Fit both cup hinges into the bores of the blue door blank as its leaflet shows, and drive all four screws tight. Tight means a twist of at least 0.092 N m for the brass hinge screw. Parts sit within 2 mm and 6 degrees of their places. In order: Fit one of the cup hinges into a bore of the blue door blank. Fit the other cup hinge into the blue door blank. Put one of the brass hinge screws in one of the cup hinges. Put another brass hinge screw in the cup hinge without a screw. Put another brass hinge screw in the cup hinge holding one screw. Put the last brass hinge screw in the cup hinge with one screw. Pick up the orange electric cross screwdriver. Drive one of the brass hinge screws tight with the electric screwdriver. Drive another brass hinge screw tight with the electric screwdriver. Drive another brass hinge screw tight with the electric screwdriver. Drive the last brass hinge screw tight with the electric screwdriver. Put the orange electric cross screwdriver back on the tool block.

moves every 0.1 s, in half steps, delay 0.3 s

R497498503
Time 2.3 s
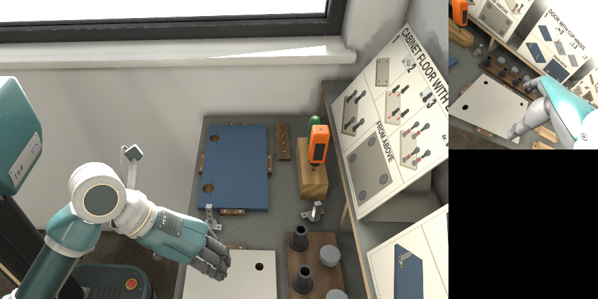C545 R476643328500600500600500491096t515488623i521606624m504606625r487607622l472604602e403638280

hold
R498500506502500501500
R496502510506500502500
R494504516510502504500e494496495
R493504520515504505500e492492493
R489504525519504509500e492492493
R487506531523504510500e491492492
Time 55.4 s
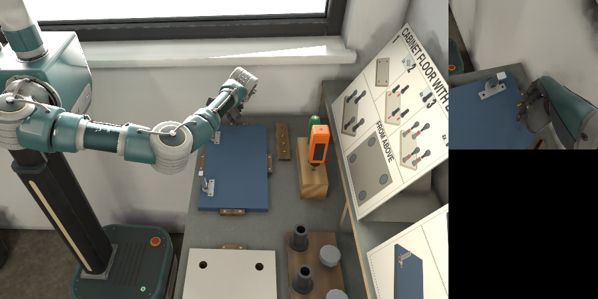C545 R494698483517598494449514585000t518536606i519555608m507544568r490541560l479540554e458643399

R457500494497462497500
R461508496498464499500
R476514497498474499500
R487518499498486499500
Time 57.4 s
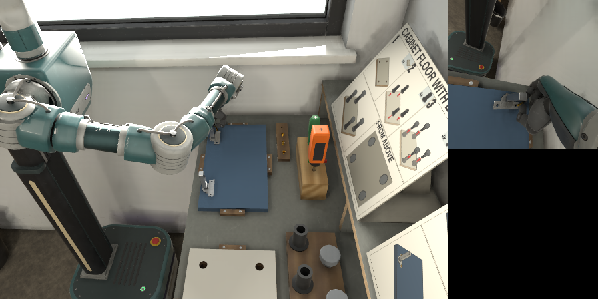C545 R480701481522597500416519551000t518536606i519555608m507544568r490541560l479540554e458644400

hold
hold
hold
hold
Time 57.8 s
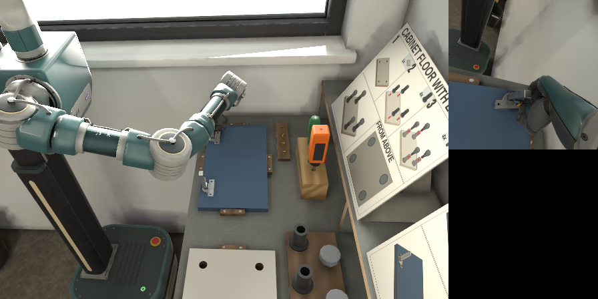C545 R481703481520598507415513551000t518536606i519555608m507544568r490541560l479540554e457647397

R496504502
R496506502
R496506502
hold
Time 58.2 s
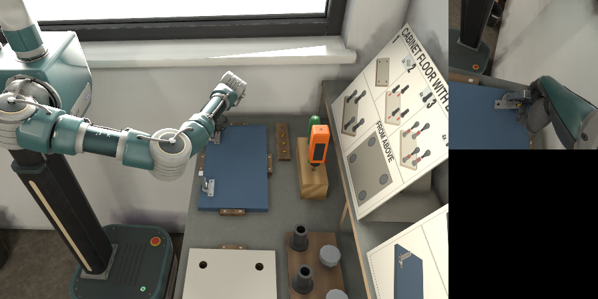C545 R481703481520598507415513551000t518536606i519555608m507544568r490541560l479540554e457647397

R497502500
R499502502
R499502502
R497502503
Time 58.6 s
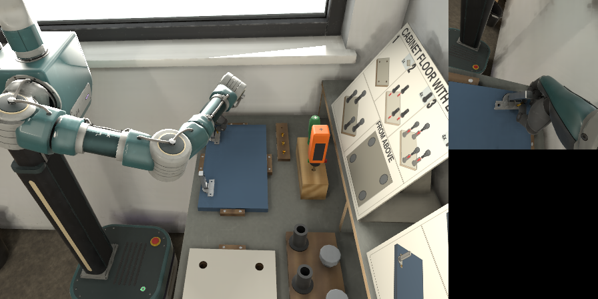C545 R480704481520598507415513551000t518536606i519555608m507544568r490541560l479540554e457648397

hold
R496500502
R497500500
hold
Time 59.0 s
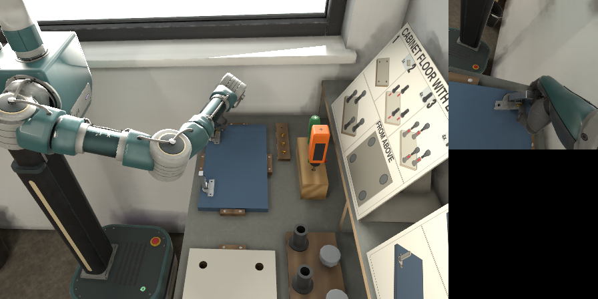C545 R480704481520598507415513551000t518536606i519555608m507544568r490541560l479540554e456648398

hold
hold
R500500500
R501502498
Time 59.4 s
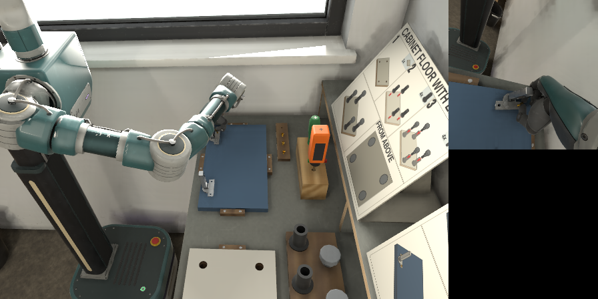C545 R480705481520598507415513551000t518536606i519555608m507544568r490541560l479540554e456648397

R501502496
R501502496
R503500497l500500501
R504500498
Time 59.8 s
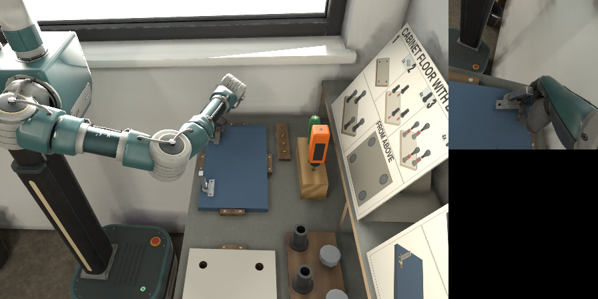C545 R480705481520598507415513552000t517535606i519554607m507544568r490541560l479540554e456649397

R503502500
R502502501t500501500
Ri500496499
R499500502i500497499
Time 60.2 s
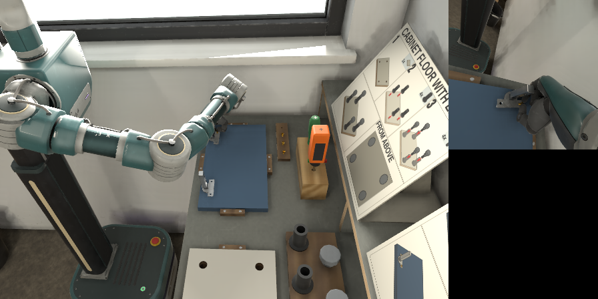C545 R481705481520598507415513551000t517536606i519556608m507544568r490541560l478540555e456649397

Ri500499500
Rt500500499i500501500
Rt500499500i500502500
Rt500497500i500503500
Rt500496500i499503500
R497500500i499504500m500500501r500500501
R497500500499498502500t500499500m500500502r500500502l500500502
Ri500502500m500501503r500499504
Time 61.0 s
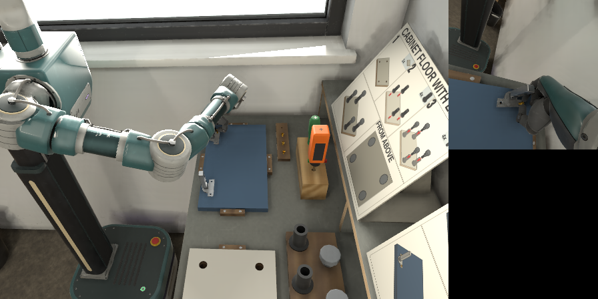C545 R481705481520598507415513552002t517534606i519558608m507544568r490541560l478540555e456649397

Ri500501500m500501503r500499504
Rm500500502l500500502
Rm500500502r500500502
hold
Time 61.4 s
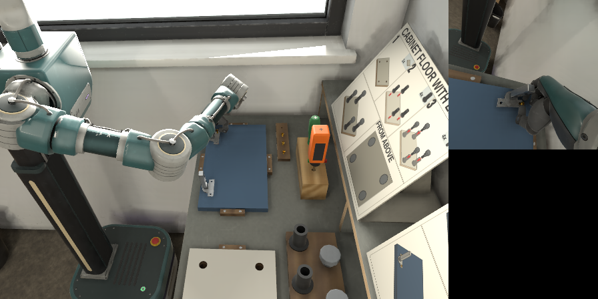C545 R481705481519598507415513551005t517532606i518561608m507544570r490540563l478540557e456649398

Rm499500502l501499501
R499492502
R499484502t500499501
R503476500500506500500e505484494
R508474499500514500500e505484491
R523482498500524500500e504488493
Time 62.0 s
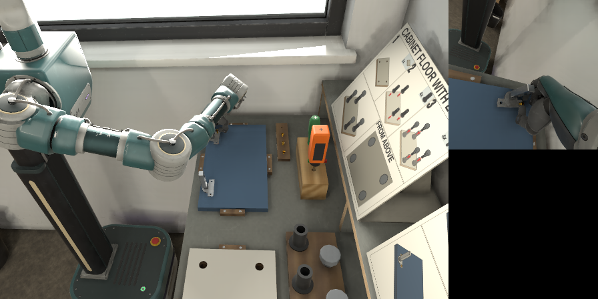C545 R481705481519598507415513551005t517532606i518562608m506544574r490540566l479539559e456648398

R537494497500534503500
R542500497500538503500
R542502497502540501500
R541502496502540501500
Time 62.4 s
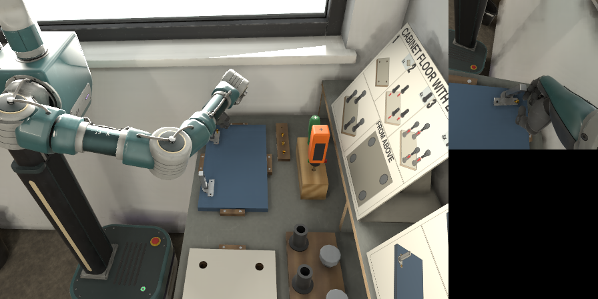C545 R483700481520598505420513559006t517532607i518562608m506544574r490540566l479539559e457645397

R541502496500538503500
R541500499502538501500
R540500500503538503500
R541500496503540503500e501496496
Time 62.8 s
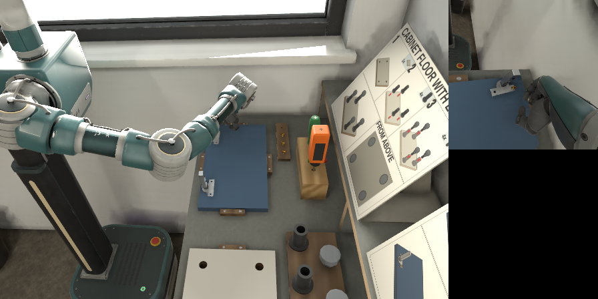C545 R493700479518598500440511579006t517532607i518562608m506544574r490540566l479539559e457646395

R541500496502538501500e503490497
R542500497503538500500
R541502499503538500500
R541502496502540501500
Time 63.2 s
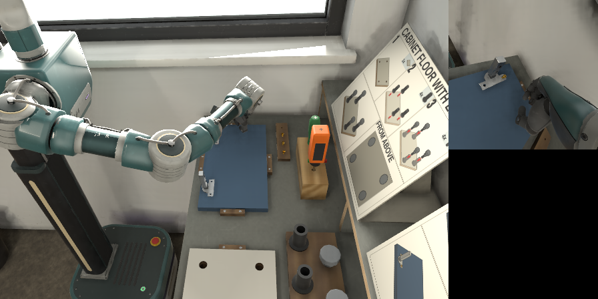C545 R502701479515599497464508593006t517532607i518562608m506544574r490540566l479539559e457646395

R540502497502538501500
R541502499503538500500
R541500499503538500500
R541500496503540500500
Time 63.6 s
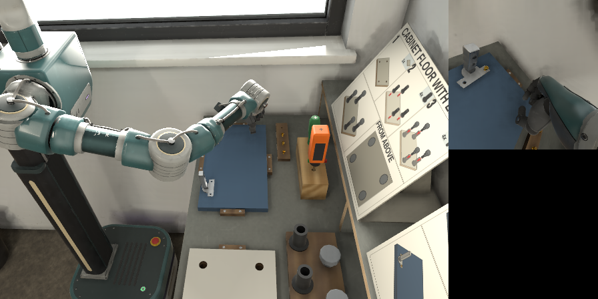C545 R511701477513599495492507599006t517532607i518562608m506544574r490540566l479539559e458645395

R541500496501540498500
R541500496501538498500
R541500499504538498500
R541502499504538498500e503490521
